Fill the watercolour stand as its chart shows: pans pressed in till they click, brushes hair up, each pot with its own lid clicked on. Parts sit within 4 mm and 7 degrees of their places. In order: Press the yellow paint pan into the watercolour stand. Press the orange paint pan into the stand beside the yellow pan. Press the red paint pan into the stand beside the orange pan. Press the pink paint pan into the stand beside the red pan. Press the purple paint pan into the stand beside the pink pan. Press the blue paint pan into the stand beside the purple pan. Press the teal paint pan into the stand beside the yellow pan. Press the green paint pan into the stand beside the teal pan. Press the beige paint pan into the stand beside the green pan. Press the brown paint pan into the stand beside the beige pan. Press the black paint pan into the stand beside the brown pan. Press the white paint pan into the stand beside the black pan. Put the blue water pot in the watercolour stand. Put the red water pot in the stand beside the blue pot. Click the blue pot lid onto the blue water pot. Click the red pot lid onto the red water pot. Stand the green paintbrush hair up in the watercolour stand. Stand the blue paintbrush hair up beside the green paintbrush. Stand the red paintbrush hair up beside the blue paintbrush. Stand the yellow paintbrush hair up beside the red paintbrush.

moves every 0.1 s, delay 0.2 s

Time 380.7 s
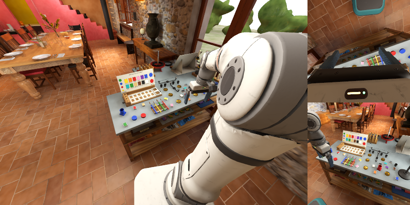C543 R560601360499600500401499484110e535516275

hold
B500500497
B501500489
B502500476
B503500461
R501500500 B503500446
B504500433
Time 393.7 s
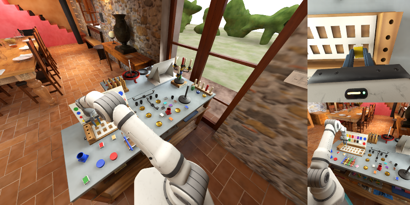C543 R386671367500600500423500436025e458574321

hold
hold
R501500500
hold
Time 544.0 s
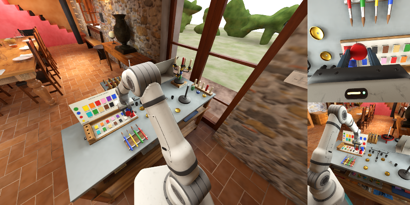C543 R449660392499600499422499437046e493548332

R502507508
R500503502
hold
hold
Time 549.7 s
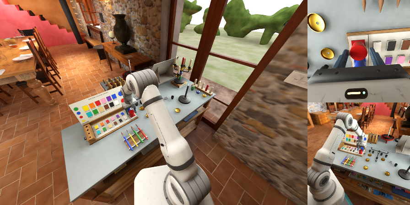C543 R451669399501600499422500437059e491555337

R509474473487501490470
R511486464485501488500
R513499458484500488500
R514510455484500488500
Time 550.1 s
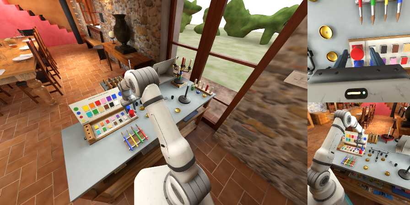C543 R454659391512598485422500438058e491552334

R514513456484500487500
R514514457484500487500
R513515458484500488500
R512516459484500488500
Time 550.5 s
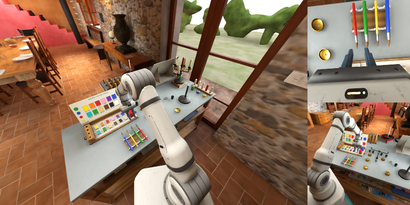C543 R460664373529589464422500438029e487555335

R512517462485500488500
R508516473488500491500
R505513484492500494500
R502507494496500497500
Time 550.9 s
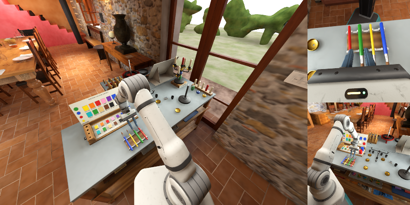C543 R464670358542574448422500437029e482562337

hold
R500500500
hold
R501501499
R503505496
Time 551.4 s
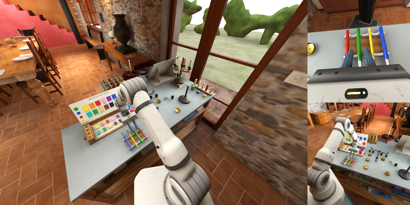C543 R465672356544571445422500437029e480564338

R507511491
R510517486
R512519484
R510516486
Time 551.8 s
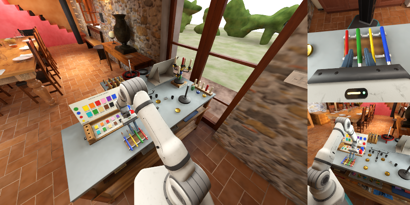C543 R467676353544571445422500437029e480564338

R507511491
R503505496
R501501499500501500500
hold
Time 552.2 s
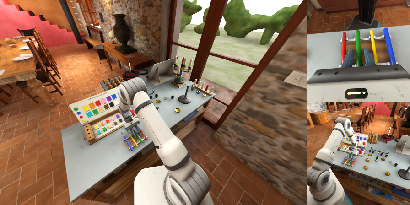C543 R470681349544571445422500438029e480565338

R500500500500500500470
hold
hold
hold
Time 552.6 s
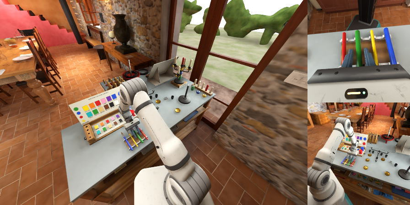C543 R470681349544571445422500438029e480565338

hold
hold
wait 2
R497489500503500502500
R491478502507501505500
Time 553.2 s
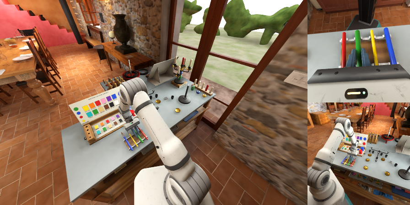C543 R470681349544571445422500438013e480565338

R480471503512501508500
R469472505515501510500
R460477506516501511500
R455482507516502512500
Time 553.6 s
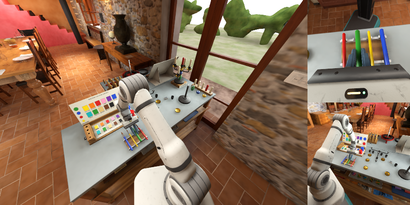C543 R465673350537580454421501439013e483553330

R453487507516502512500
R451489508517501512500
R451490508517501511500
R450491508517501512500
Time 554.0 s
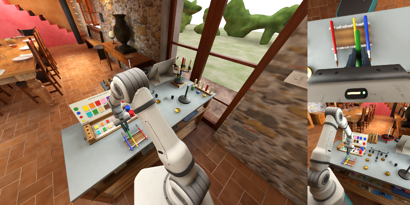C543 R447666352522594473419502441013e482546320

R451491508517502512500
R451491508517502512500
R451491508517501512500
R450491508517501512500
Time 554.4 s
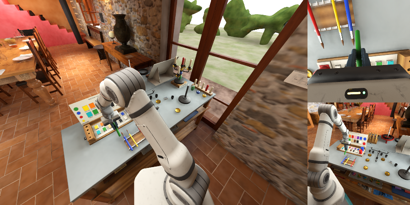C543 R426662356506600496418503443013e479544313

R451489508517501512500
R451489508517501511500
R451489508517501511500
R451489507517501512500
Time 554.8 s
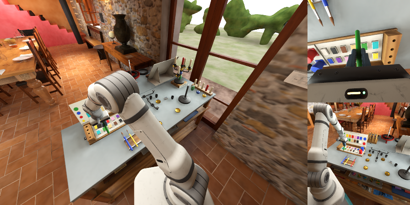C543 R406658359490598520416503445013e474545307

R451488507517501512500
R451489507517501512500
R451490508517501512500
R453492508517501511500
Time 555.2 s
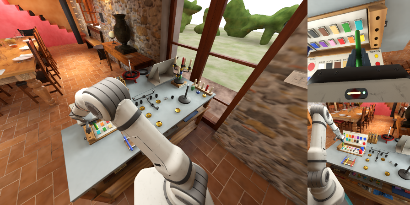C543 R386654362476587542415502447013e467549303

R465498506513501509500
R479504504509501506500
R492504503
R498501501502500501500
